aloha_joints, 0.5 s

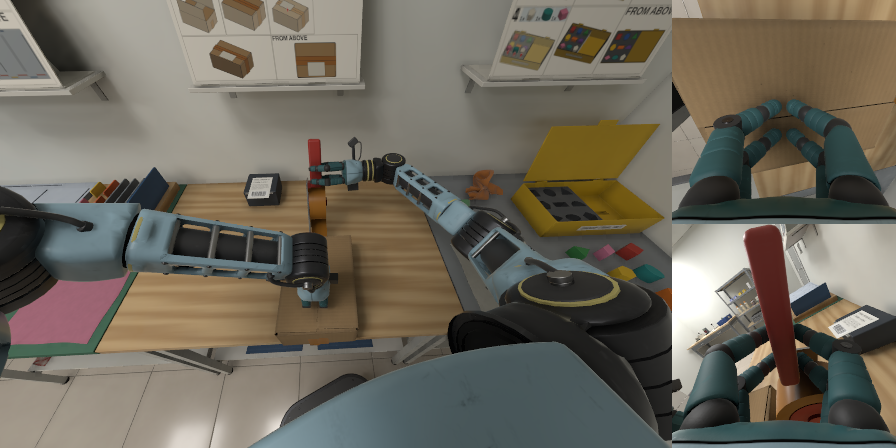R joints 39 42 -34 63 141 -64 28, 612 -205 237, 38 93 -4, 79 -34 -51, 15, tips 17 -17 130, 19 14 130, -19 20 131, -19 -12 130. L joints 104 -4 -117 105 -97 58 84, 343 -92 121, 18 -9 -98, 87 -44 20, 4, tips 19 10 132, 19 -10 131, -19 -10 131, -19 11 131. Torso joints 766. Base. Head -26 50. Camera 123 -35 641, 57 -28 -77, -44 -90 0
[1.812, -0.067, -2.041, 1.840, -1.685, 1.017, 1.471, 0.04, 0.019, 0.010, 0.132, 0.019, -0.010, 0.131, -0.019, -0.010, 0.131, -0.019, 0.011, 0.131, 0.676, 0.730, -0.591, 1.104, 2.456, -1.111, 0.489, 0.14, 0.017, -0.017, 0.130, 0.019, 0.014, 0.130, -0.019, 0.020, 0.131, -0.019, -0.012, 0.130, 0.766, 0.000, 0.000, 0.000, -0.451, 0.880]

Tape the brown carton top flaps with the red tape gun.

[1.803, -0.072, -2.053, 1.835, -1.701, 1.006, 1.478, 0.08, 0.019, 0.010, 0.132, 0.019, -0.016, 0.133, -0.019, -0.017, 0.134, -0.019, 0.010, 0.131, 0.689, 0.755, -0.592, 1.148, 2.462, -1.099, 0.577, 0.00, 0.018, 0.006, 0.119, 0.017, -0.021, 0.107, -0.020, -0.022, 0.105, -0.021, 0.018, 0.111, 0.766, 0.000, 0.000, 0.000, -0.450, 0.880]
